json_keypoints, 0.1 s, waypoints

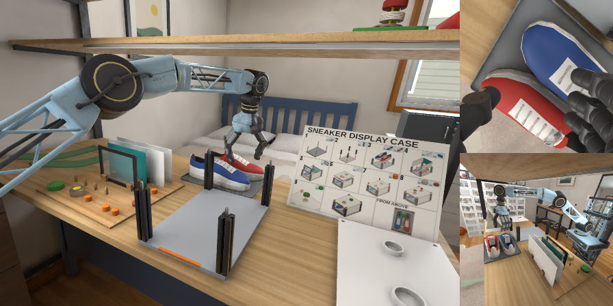R 964 30 132, 8 12 -99, -74 67 2, 81, tips 0 -55 176, 30 48 178, 0 48 178, -30 49 178. Base. Camera 259 -483 421, 73 61 -31, 65 -76 6
{"arm": {"points": [953.7, 16.3, 250.5, 1000.9, -3.6, 130.9, 926.6, 64.3, 132.6], "thumb": [0.0, -55.5, 175.9], "index": [30.3, 48.1, 178.1], "middle": [0.0, 48.4, 177.9], "ring": [-30.3, 48.5, 177.7]}, "base": [0.0, 0.0, 0.000]}

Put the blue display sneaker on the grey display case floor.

{"arm": {"points": [953.3, 62.1, 263.9, 990.6, 36.3, 143.7, 919.1, 94.3, 144.3], "thumb": [0.0, -44.8, 175.4], "index": [30.3, 44.2, 178.1], "middle": [0.0, 44.5, 177.8], "ring": [-30.3, 44.6, 177.7]}}
